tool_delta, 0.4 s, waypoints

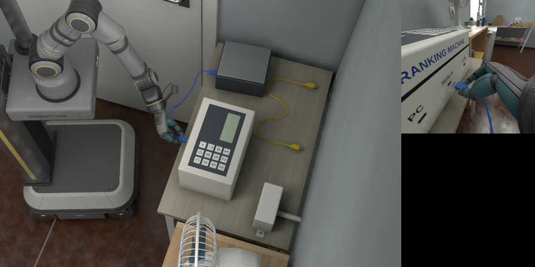R -74 1686 787, 68 71 -21, -29 0 -96, 4, tips 14 28 105, 13 51 105, 6 38 52. Base. Camera 1742, 0 90 43, 100 0 0

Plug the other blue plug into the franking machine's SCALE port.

R507499508497500497496t501514496i502487495m500500500 B500500500
